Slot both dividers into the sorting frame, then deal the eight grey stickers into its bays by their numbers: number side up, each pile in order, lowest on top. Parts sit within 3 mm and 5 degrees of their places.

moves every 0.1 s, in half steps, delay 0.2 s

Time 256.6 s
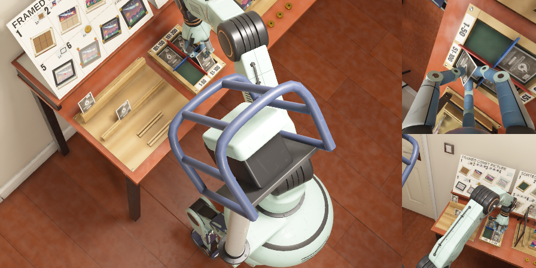C569 R538908473524595480429531563018t500483646i515508646m485508646e554796422

R466476528515500516500
R494456505
R511460492
R514472489
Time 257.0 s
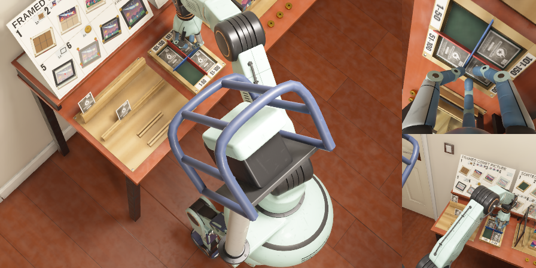C569 R532904478516598488427520565018t500483646i515508646m485508646e554794421

R510486493
hold
hold
hold
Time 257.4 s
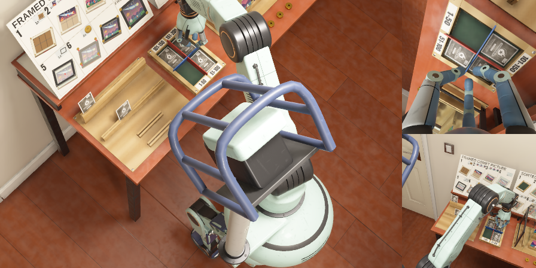C569 R534900476515598488427519565018t500483646i515508646m485508646e556791419

R480492480
R459482458
R442476439499500498500
R432476429
R425478424
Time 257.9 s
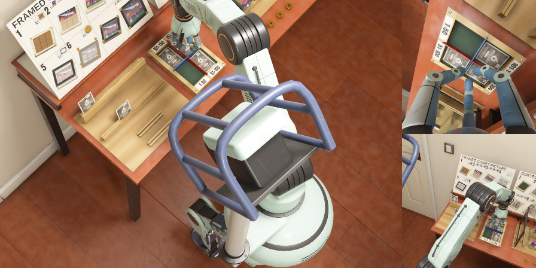C569 R526897469516598488427520565018t500483646i515508646m485508646e553787414

R425482424497500500500
R425486424
R422492423
R424496422497500500500
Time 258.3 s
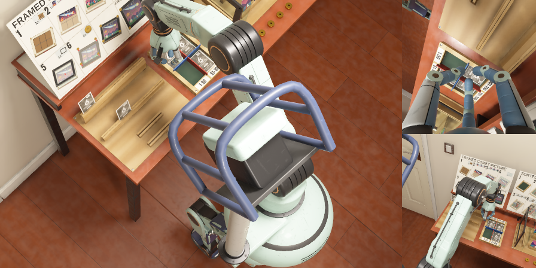C569 R510893452516598487427521565018t500483646i515508646m485508646e547784405

R424498422
R424500422
R421502422
R425504424497500500500
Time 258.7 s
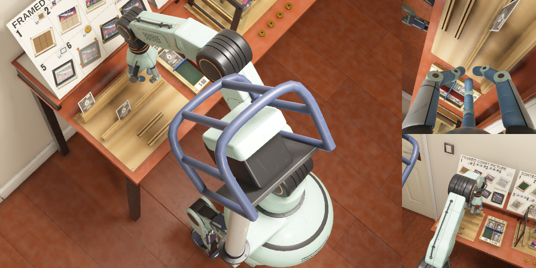C569 R491892433517598486427522565018t500483646i515508646m485508646e540784399

R430506427
R448504447
R468504467
R485502486
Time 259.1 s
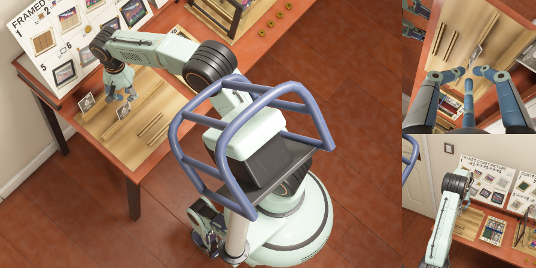C569 R478893419517597485427523564018t500483646i515508646m485508646e533787393

hold
hold
hold
R503518498
R506536495t500505500i496498500m504498500
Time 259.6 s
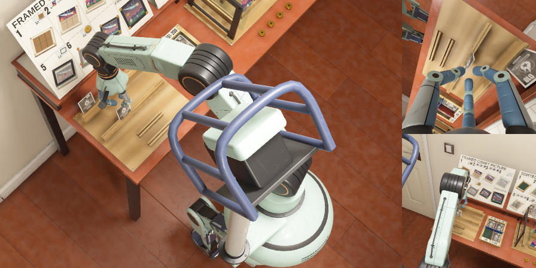C569 R476893418517597485427523564018t500483646i515508646m485508646e532788393

R506538495
R505530496t500505500m504498500
R503516498t500505500i496498500m504498500
Rt500505500i496498500m504498500
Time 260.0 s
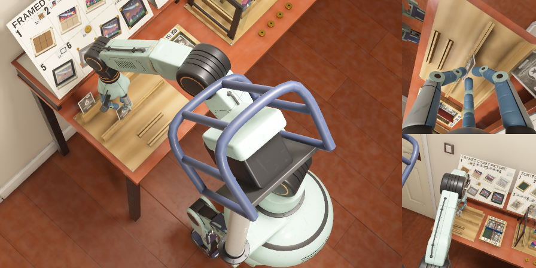C569 R478900417517597485427523564010t500488646i512506646m488506646e530790394

Rt500505500i496498500m504498500
Rt500501500i499500500m501500500
Rt500503497i496497497m504497497
R500498500t500506496i492495495m508495495
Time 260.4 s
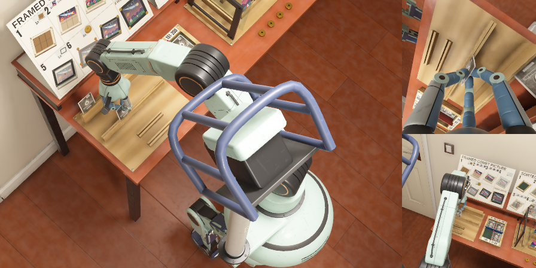C569 R478901417517597485427523564004t500492647i509506647m491506647e530790394

R498480504t500509495i490494493m510493493
R493462508i492494495m508494495
R492460506m508494495
R494470505
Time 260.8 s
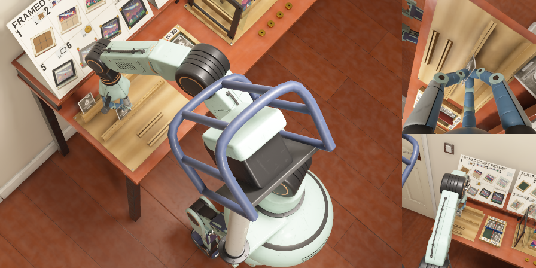C569 R477898418517597485427522564000t500492646i506505645m494505645e531789393

R497484502
hold
hold
R523498510
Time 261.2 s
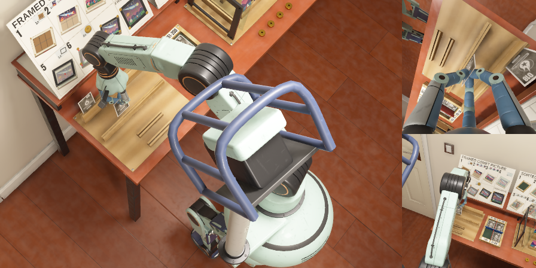C569 R476893419517597485427522564000t500492646i506505645m494505645e532788393

R548494524501500502500
R570490537502500503500
R584490545502500503500
R589488546502500503500
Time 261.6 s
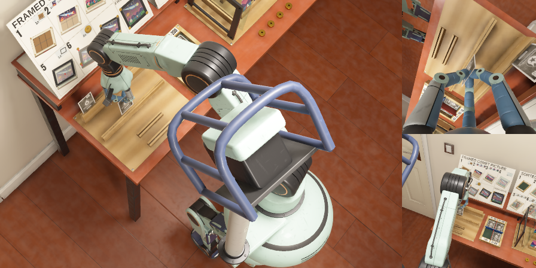C569 R483892422516598486427521564000t500492646i506505645m494505645e537783394

R590488547502500503500
R590490547504500502500
R593492548504500502500
R592494546504500502500
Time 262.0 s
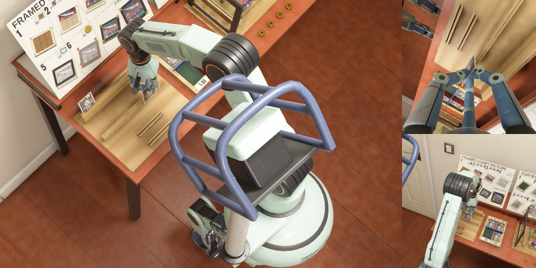C569 R505890434513598488426518565000t500492646i506505645m494505645e549776395

R590496547504500502500
R592500549504500502500
R588504547504500502500
R577512540504498502500i492495495m508495495
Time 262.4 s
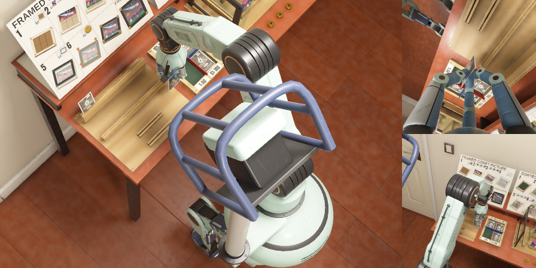C569 R522889443510599490426514565000t500492646i506505645m494505645e559772396

R561524532
R537540520
R516550508m508494495
R503544500i492494495
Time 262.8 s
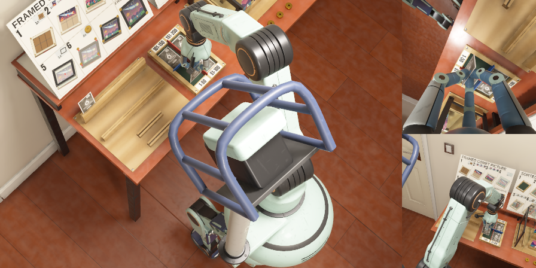C569 R538892451509599492425512565000t500493646i506505645m494505645e563773400

R500532500
R500518500
R500506500501502502500
hold
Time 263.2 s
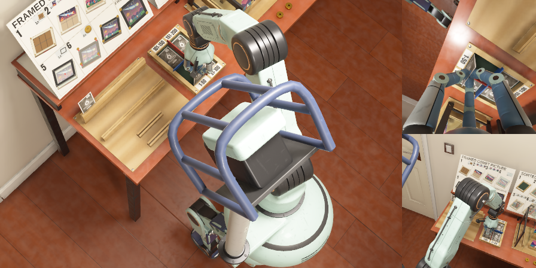C569 R539901451510599492425513565000t500493646i506505645m494505645e561776404

hold
R497500500502498499500
R497502500
hold
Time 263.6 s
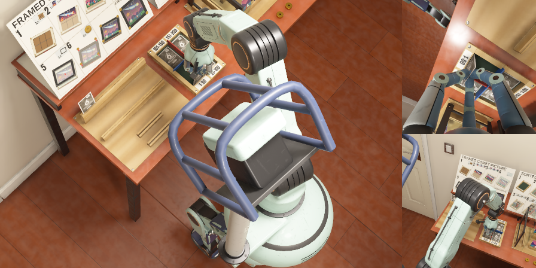C569 R538901451509599493425512565000t500493646i506505645m494505645e561775404

R500504500t500506497i494496496m506496496
Rt500502499i498499499m502499499
Rt500499500i501501500m499501500
Rt500497500i503501500m497501500
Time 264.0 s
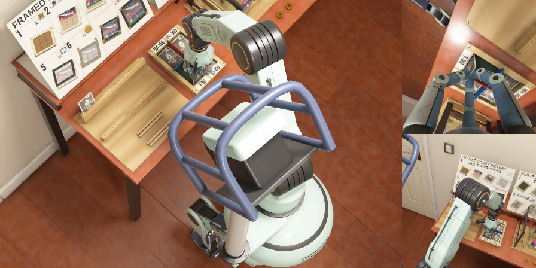C569 R538902451509599493425512565000t500492646i506505645m494505645e560776404

Rt500495500i504502500m496502500
Rt500492500i505502501m494502501
Ri505502501m495502501
Rt500497500i504501501m496501501
